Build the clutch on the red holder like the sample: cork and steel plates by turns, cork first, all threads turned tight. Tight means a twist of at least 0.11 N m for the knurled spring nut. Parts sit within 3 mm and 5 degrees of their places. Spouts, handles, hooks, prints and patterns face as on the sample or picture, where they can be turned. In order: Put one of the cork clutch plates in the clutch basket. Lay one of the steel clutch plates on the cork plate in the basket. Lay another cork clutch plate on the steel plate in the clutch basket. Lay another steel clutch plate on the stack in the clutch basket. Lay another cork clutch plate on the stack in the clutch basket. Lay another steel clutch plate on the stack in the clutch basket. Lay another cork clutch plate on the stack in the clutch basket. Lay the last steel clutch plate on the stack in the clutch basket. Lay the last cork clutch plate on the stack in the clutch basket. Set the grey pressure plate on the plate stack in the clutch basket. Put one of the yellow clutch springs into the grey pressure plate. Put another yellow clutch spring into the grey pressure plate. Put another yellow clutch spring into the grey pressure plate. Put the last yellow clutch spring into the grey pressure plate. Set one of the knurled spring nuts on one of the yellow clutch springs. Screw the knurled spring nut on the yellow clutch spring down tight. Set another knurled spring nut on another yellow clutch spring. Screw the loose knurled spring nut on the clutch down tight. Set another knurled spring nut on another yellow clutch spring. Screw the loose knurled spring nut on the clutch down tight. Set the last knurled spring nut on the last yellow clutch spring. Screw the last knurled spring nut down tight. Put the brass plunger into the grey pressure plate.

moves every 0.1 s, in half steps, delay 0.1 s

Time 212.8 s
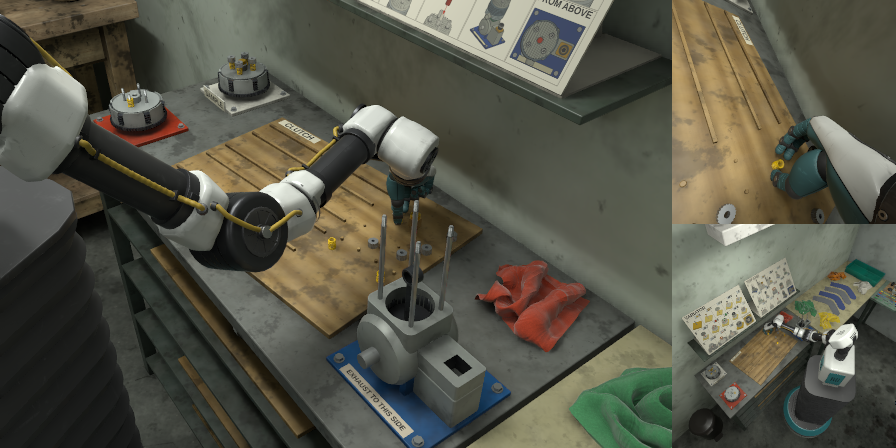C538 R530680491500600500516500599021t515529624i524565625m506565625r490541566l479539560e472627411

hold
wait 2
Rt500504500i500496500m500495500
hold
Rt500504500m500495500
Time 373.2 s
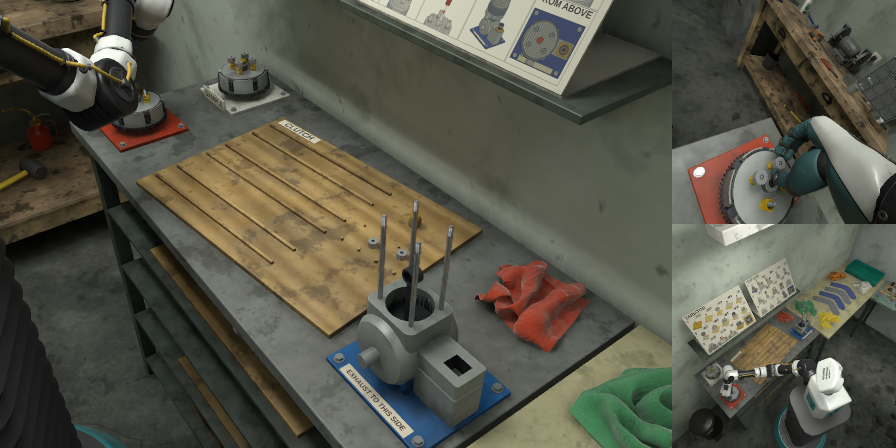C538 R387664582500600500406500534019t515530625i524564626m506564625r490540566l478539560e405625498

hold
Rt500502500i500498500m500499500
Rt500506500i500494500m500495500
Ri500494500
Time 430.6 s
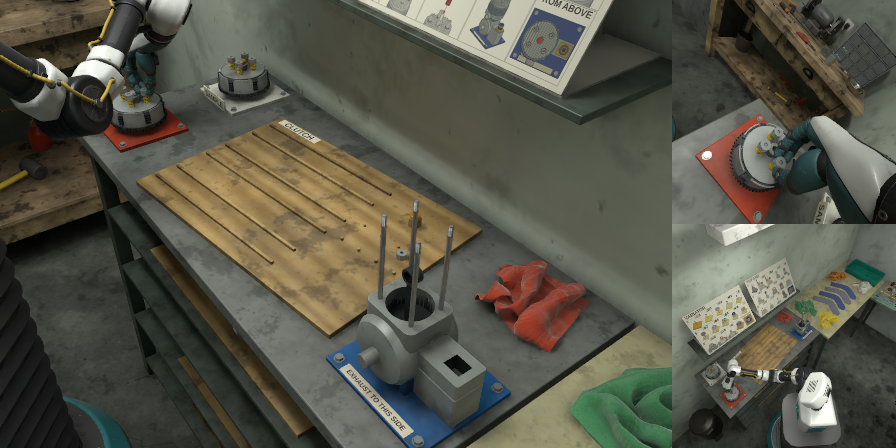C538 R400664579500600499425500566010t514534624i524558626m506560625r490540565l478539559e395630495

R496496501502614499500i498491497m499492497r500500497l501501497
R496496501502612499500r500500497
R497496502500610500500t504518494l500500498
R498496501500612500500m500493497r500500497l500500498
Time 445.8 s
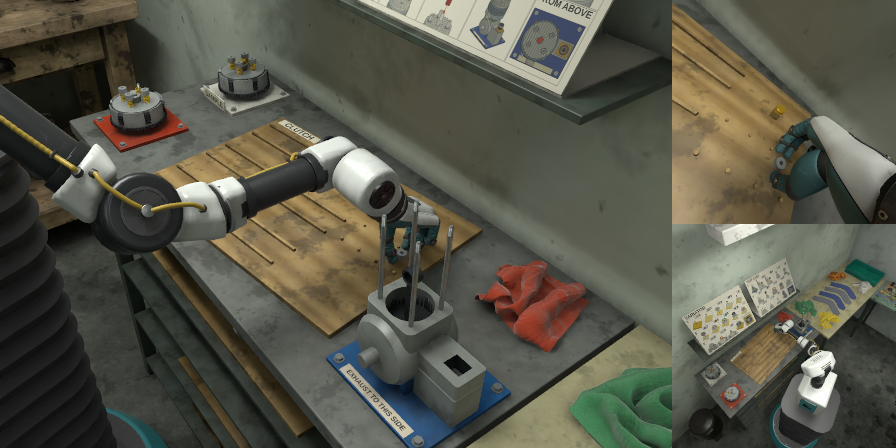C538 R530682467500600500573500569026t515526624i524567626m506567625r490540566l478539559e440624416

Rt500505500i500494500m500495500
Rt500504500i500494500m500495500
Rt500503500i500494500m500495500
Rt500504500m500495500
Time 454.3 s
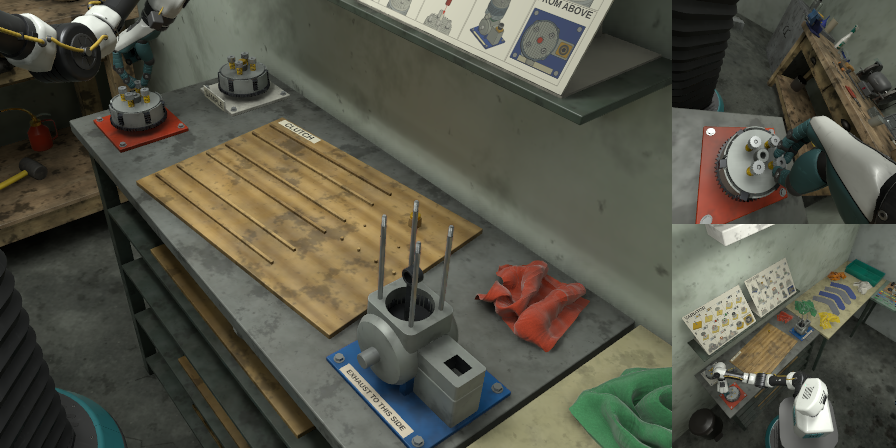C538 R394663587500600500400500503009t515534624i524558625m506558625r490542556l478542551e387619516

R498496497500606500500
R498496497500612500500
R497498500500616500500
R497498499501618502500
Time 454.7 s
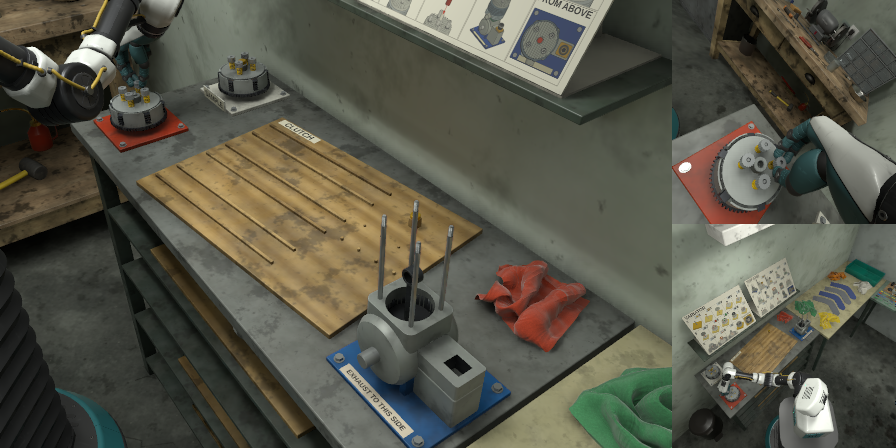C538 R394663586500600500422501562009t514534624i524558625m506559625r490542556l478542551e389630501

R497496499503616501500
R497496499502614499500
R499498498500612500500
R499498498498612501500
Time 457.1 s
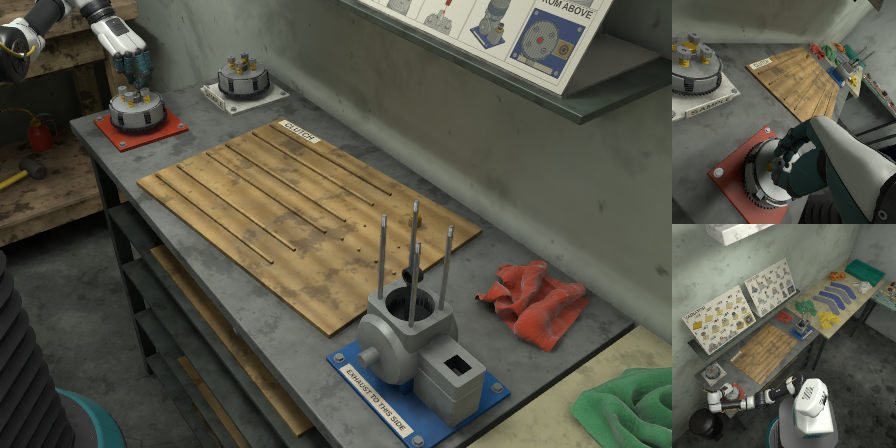C538 R394663586500600500581500441016t515530624i524561625m506561625r490542556l478542551e354620524

hold
R499498498500496500500
R499498498500490500500
R497492500502478499500
R496488501502464499500m500502501
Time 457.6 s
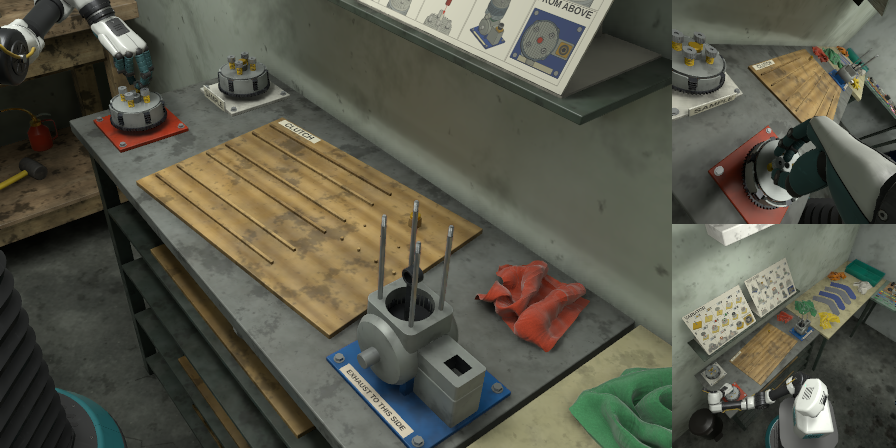C538 R394663586500600500584500445015t515531624i524561625m506561624r490542556l478542551e354620523

R496488501500438500500i500502500r500499502l500499501
R496494498500412500500r500499504l500499504
R498496497502396499500t500499500i500502500l501498506
R498496497502392499500r500499506l501500504
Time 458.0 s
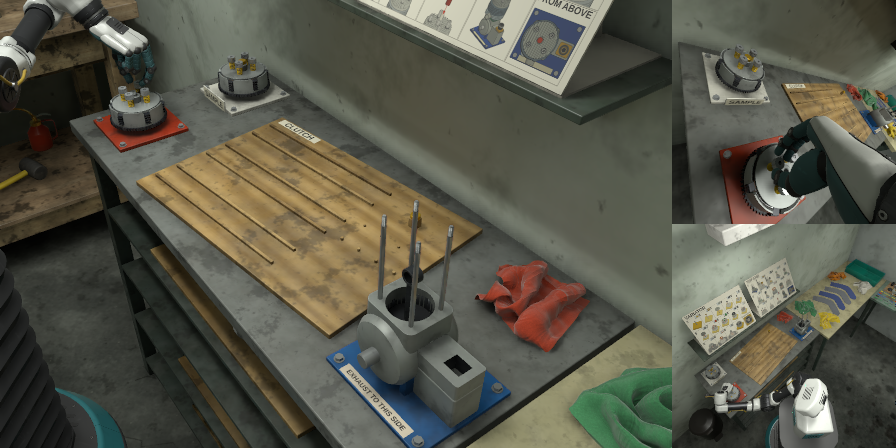C538 R394662587499600500600501492017t515531624i524563625m506563625r490541559l478541553e351629514

R499496498500392497500l500500502
R499496498501392497500r500499505l500500502
R499496498500392500500r500500502
R499496498500392500500r500500502
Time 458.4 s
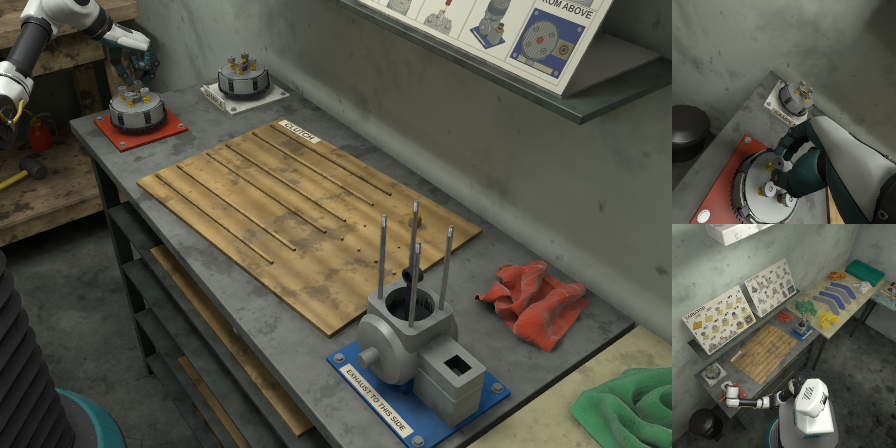C538 R394662587500600500571500571018t515530624i524563625m506563625r490540565l478540557e355640497

R499498498500392500500m500501500l501499502
R497498500500392500500
R497496500500392500500
R496496498500392500500l500500501
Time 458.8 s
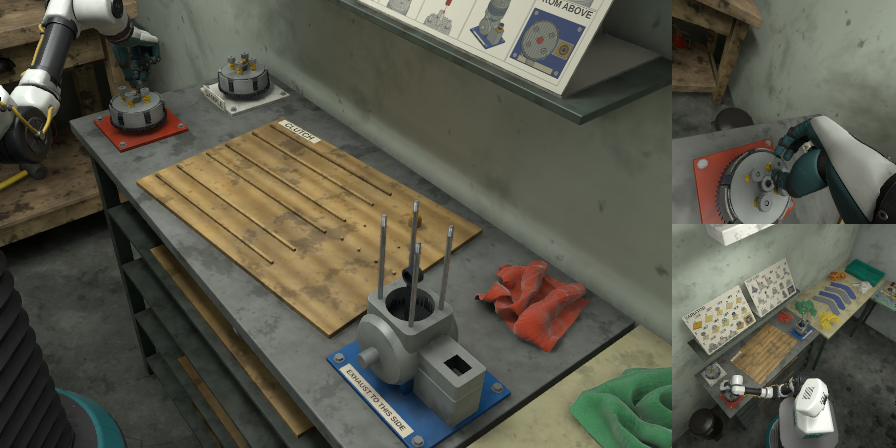C538 R394662587501600500511500599018t515530624i524563625m506564625r490540566l479539559e368642492

R498496497500394500500
R499498498498392501500
R499498498498390501500
R500496500498392501500
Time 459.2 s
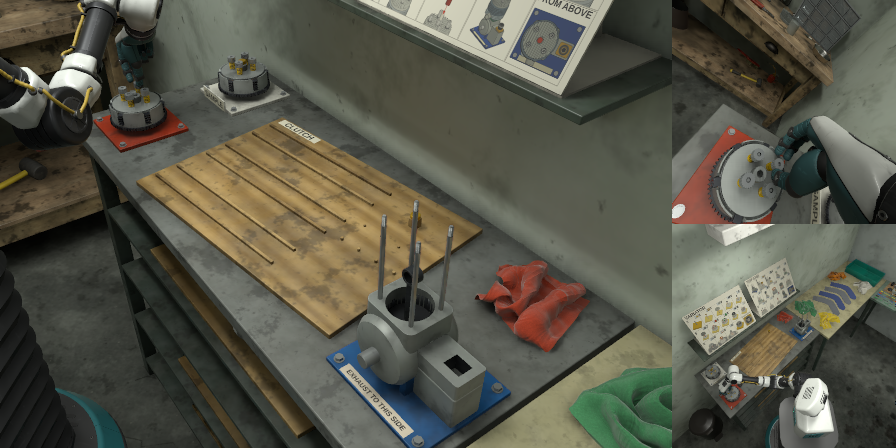C538 R394662587501600500439501579019t515530624i524563625m506564625r490540566l479539560e385635495

R500494500498394501500
R499494498498396501500
R496500498499416503500
R496504498500442500500
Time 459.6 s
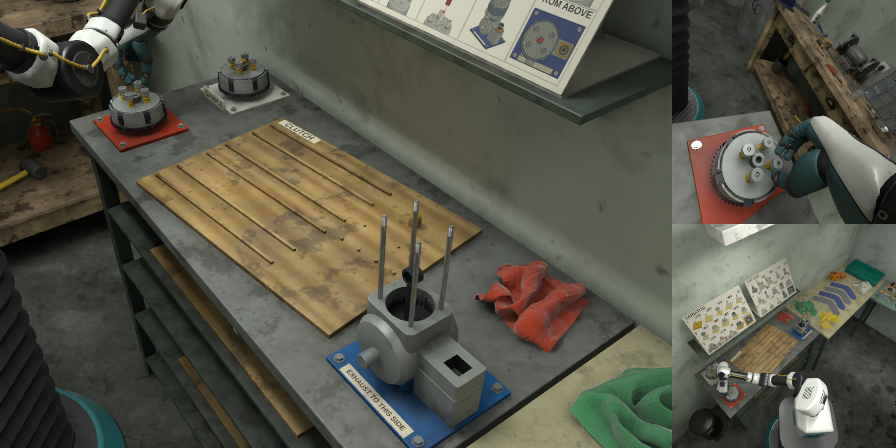C538 R394662587500600500402500517019t515530624i524563625m506564625r490540566l479539560e388623512

R497504495500468500500
hold
hold
hold
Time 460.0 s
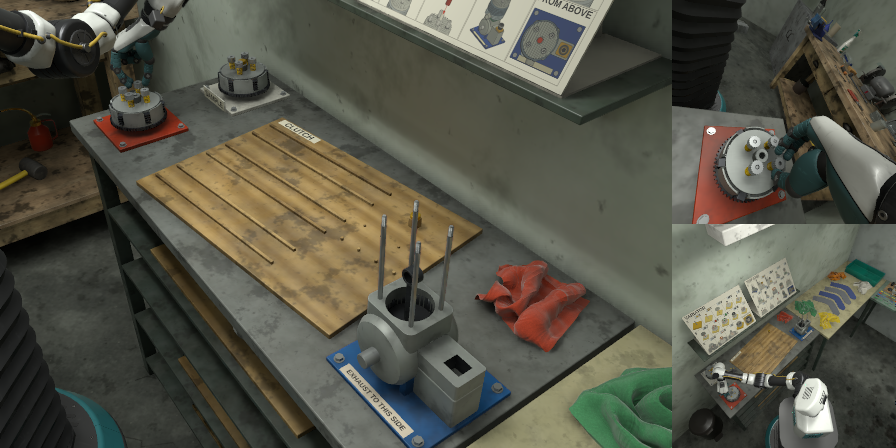C538 R394663587500600500400500498019t515530624i524563625m506564625r490540566l479539560e386616520

R499496498500504500500t500504500i500495500m500495500
R497496500500512500500t500505500
R499498498499538498500i500495500m500495500
R498498497500564500500t501502499i499499499m500500499
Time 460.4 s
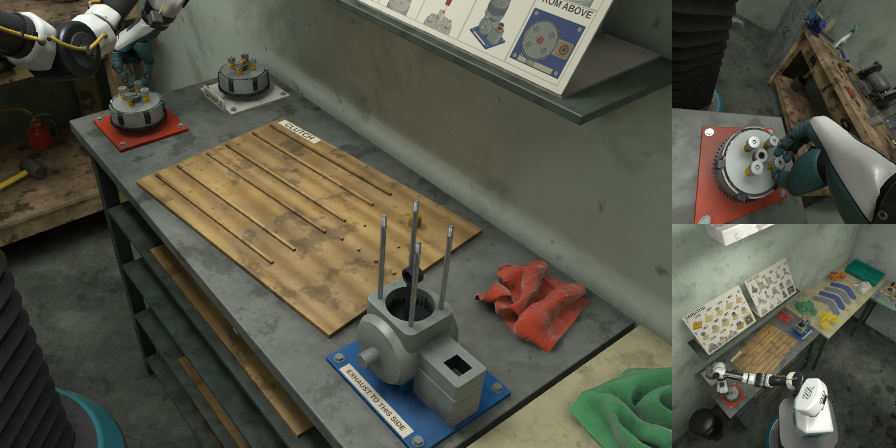C538 R394663587500600500400500504013t514531625i524559626m506560625r490540566l479539560e386617519

R498498497502588499500t501508497i499497498m500498498r500500499l500500499
R498498497500602500500t503514495i498494497m500496497r500500497l501500497
R496496498501608502500t503518494i499492497m500493497
R494496499501608502500t504516495r500500497
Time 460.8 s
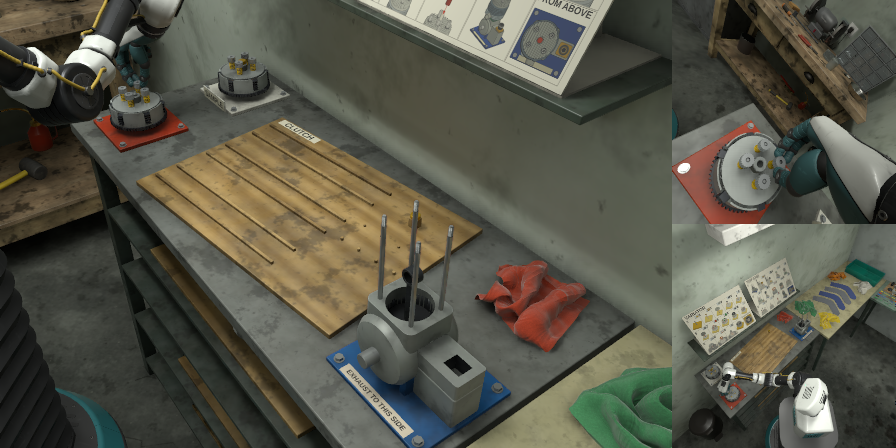C538 R395664587500600499429501570010t513534623i524559625m506559624r490540563l479539557e388632499

R493496500502610499500r500500497l501500497
R496496501502610499500
R496496501502610499500t505516495i498493498m500493497r500500497
R496496501500608500500r499500497l500500498
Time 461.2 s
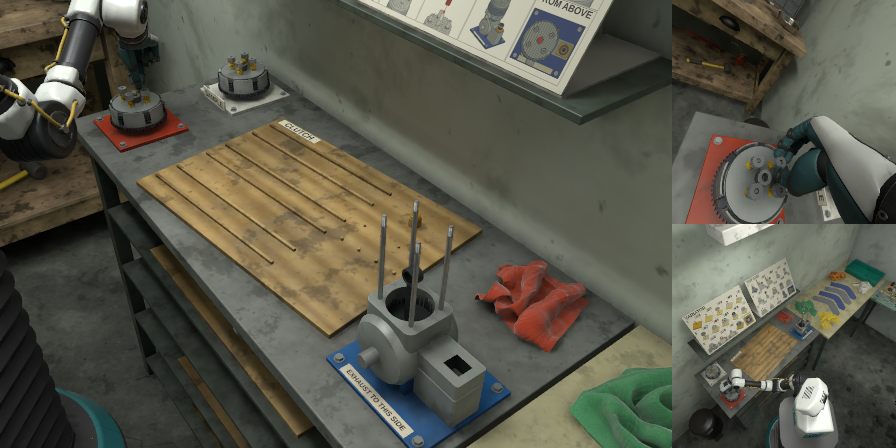C538 R394664586500600500488500599009t513534623i524558624m506558624r491540561l480539555e379639491

R496496501500610500500
R496496501500608500500
R496496501499610498500t506516495i498492497r500501498l500501498
R497496502499610498500
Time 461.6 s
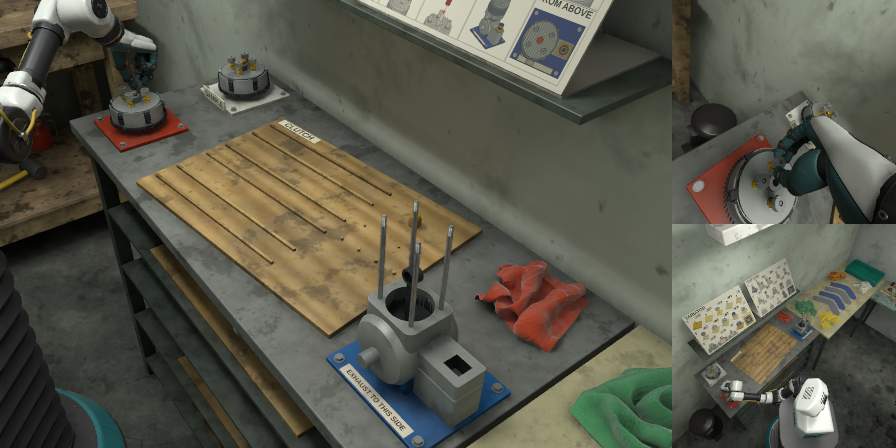C538 R394664586499600501561500579009t513534623i524558625m507559624r490540558l479539553e360642494

R497496502499610498500
R497496502497610500500
R497496502498610501500r500502499l500501499
R497496502500608500500
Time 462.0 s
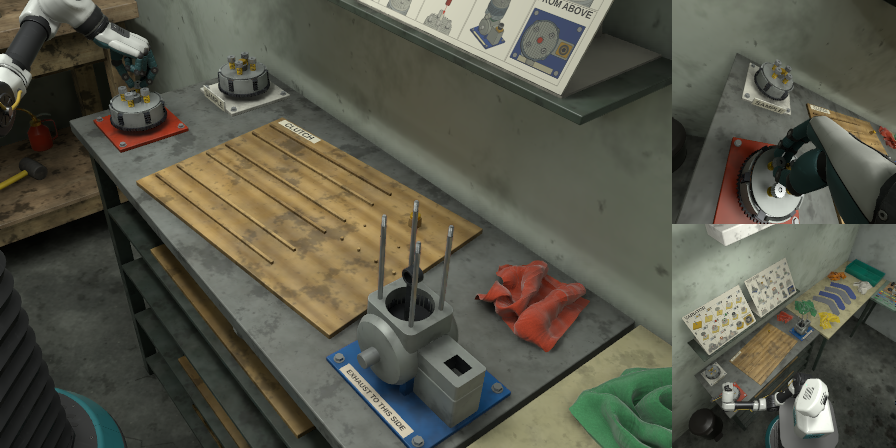C538 R394664586499600501599500513009t514534624i524558625m507559624r490541557l479540551e351636505

R497496502499610498500
R498494501497602500500
R497494500498566501500
R499494498498526501500
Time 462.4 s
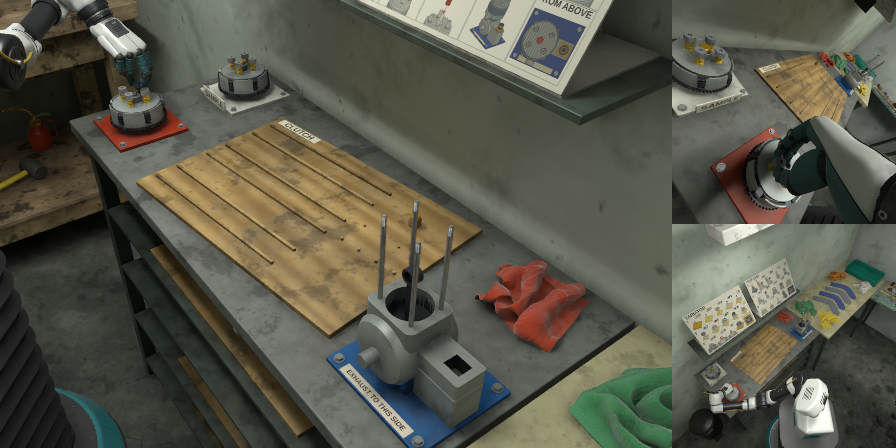C538 R394664587500600501583500444009t514534624i524558625m507559624r490543556l478541551e353622522

hold
hold
Rt505510497i499495499m499494498l500501500
hold
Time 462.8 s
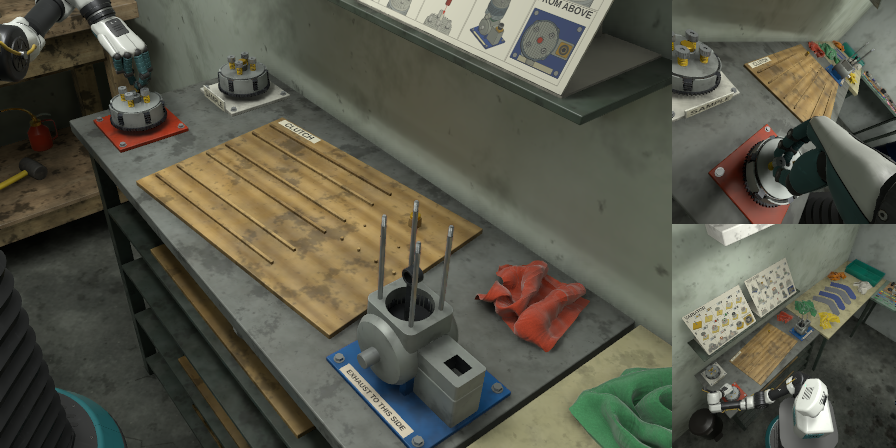C538 R394664587500600500580500440009t514534624i524558625m507559624r490543556l478541551e354619524

Ri499494498
R500494500t504511497m500495498
hold
Rt504512496m500495497
Rt504514495i498494498m500494497
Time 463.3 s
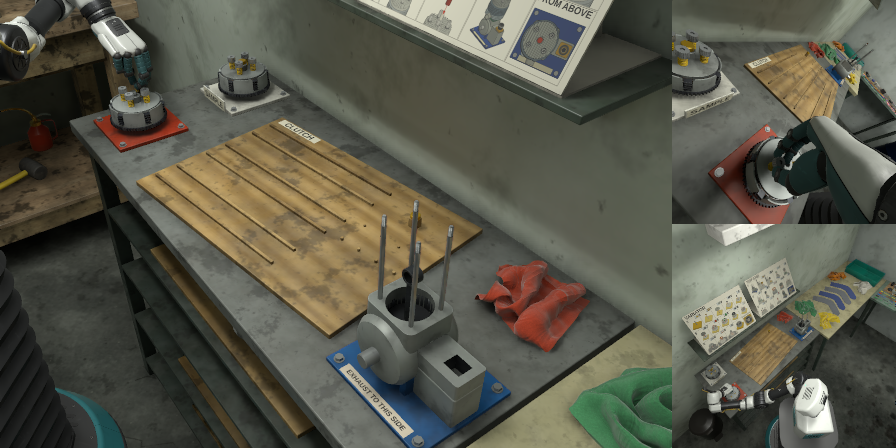C538 R394664587500600500580500440009t515534624i523558625m506558624r490543556l478542551e354619524

Rt504516494i498493497
R498494501502498499500t502508498i499496499m500497499
R500494500502494499500t500499500i501500500m500500501
R500490500502484499500t500497500i501502500m500502500
R499486498500472500500t500497500i500503500m500503500
R497488500500448500500
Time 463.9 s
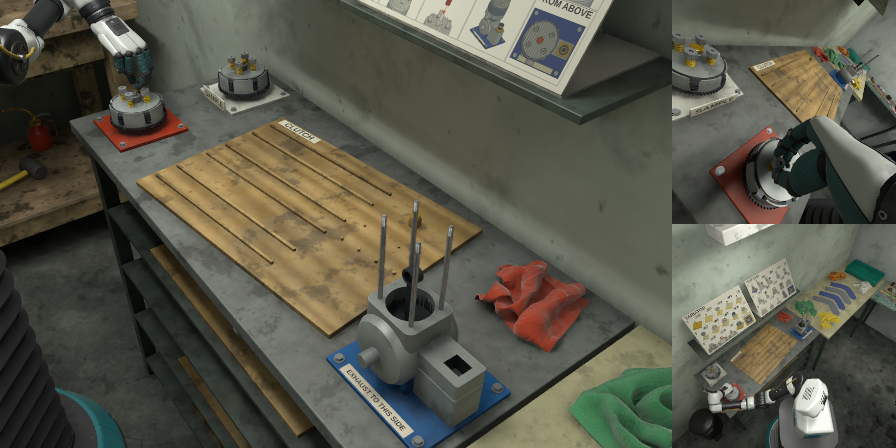C538 R395662587500600500586500449014t515531624i524560625m506560625r490543556l478542551e354622522

R496492498500420500500
R495498496500400500500i500502500m500502500r500500503l500498503
R495496496502392499500r500499504
R498496497500390497500m500502500r500498507l501498506
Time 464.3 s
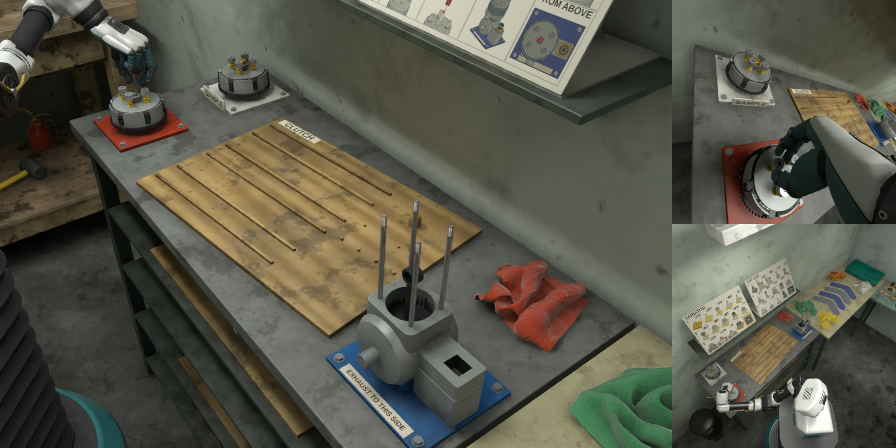C538 R394662587499600500599501511017t515530624i524563625m506562625r490542558l478540553e351634508

R499496498501392497500r500499504l501499503
R499498498499392498500r499500504
R499498498500392500500r500500502l500500502
R499498498500392500500r500500502
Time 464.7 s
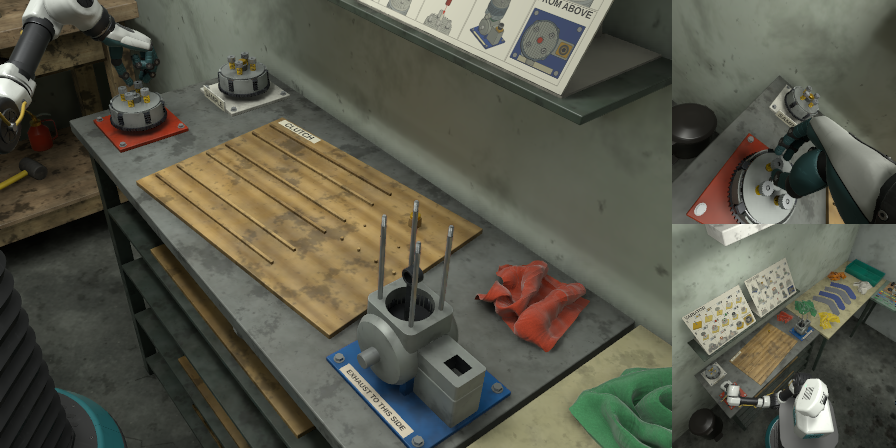C538 R394662587500600500570500571018t515530624i524563625m506563625r490541563l479540556e354640498

R499496498502392499500r500500502
R497496500500392500500r500500502l500500502
R496498498500392500500r500499501
R497496499498392501500r500499501
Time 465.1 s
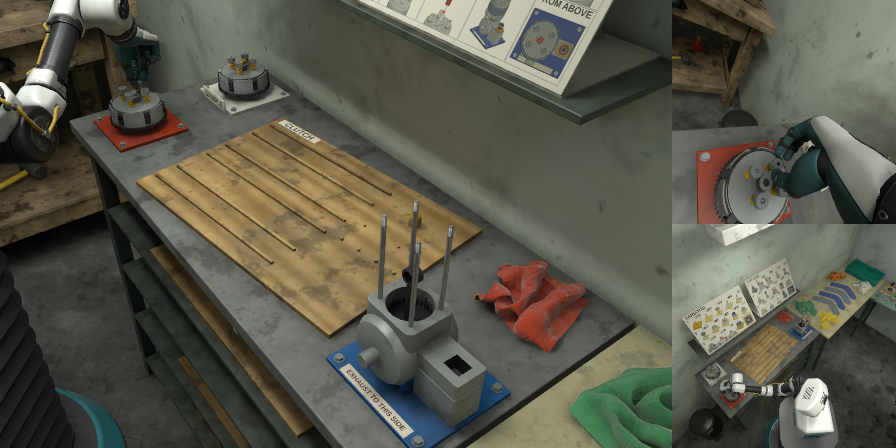C538 R394662587501600500501500600018t515530624i524563625m506563625r490541566l478539559e371641492

R499496498498392501500
R499496498499392503500
R499498498499392503500
R499496498498392501500
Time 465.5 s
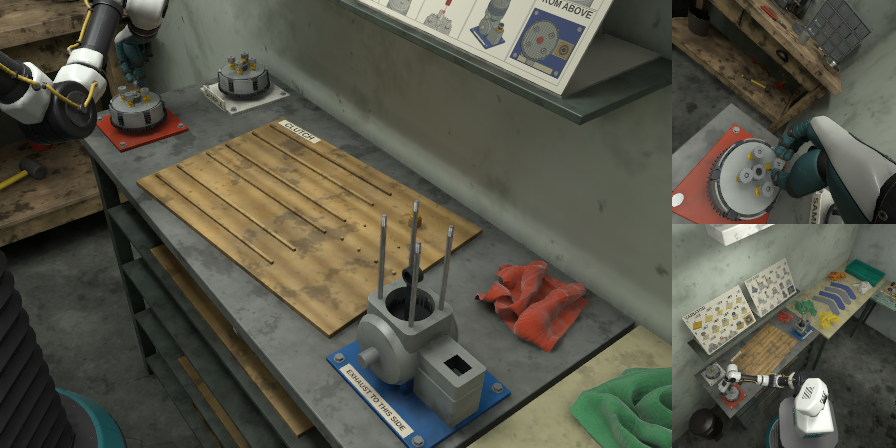C538 R394662587501600501431500572018t515530624i524563625m506563625r490540566l478539559e387634497

R499494498498392501500
R496498498500406500500
R496502498500430500500
R498504497500458500500
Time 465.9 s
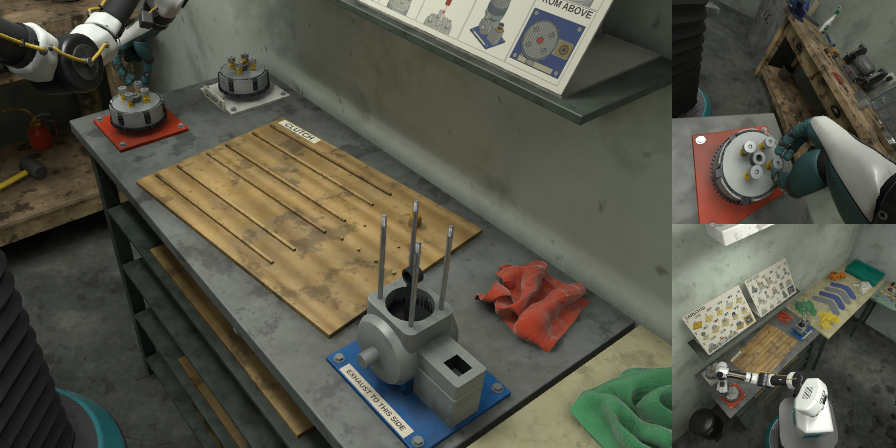C538 R394663587500600501401500510018t515530624i524563625m506563625r490540566l478539559e387621514

R499500496
hold
hold
hold
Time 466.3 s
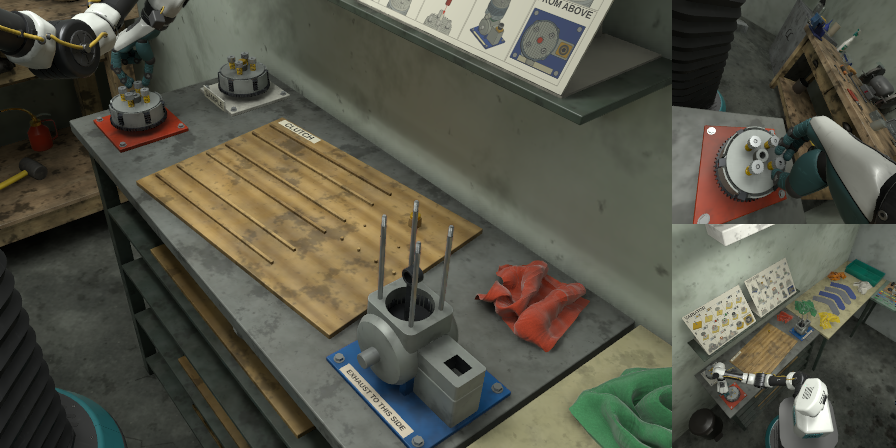C538 R394663587500600500400500498018t515530624i524563625m506563625r490540566l478539559e386616519

hold
hold
R497498499
hold
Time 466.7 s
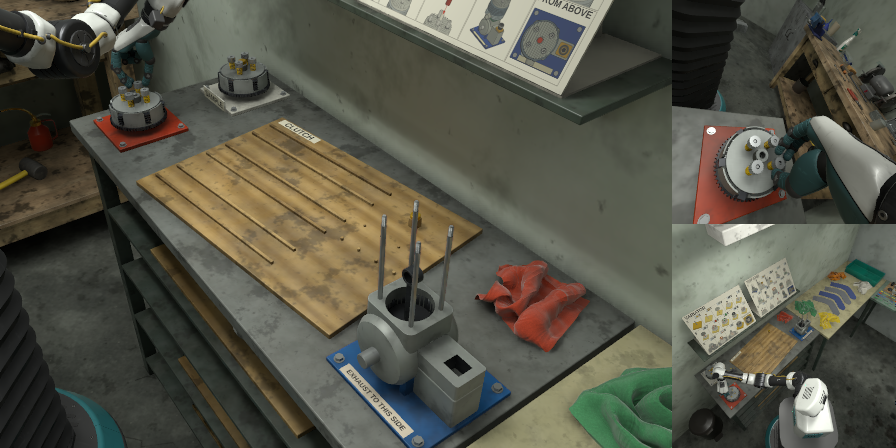C538 R394663587500600500400500498018t515530624i524563625m506563625r490540566l478539559e386616519

R496498498
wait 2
R499496498500504500500t500504500i500495500m500496500
R499496498500512500500
R498496497500536500500t500504500i500495500m500496500
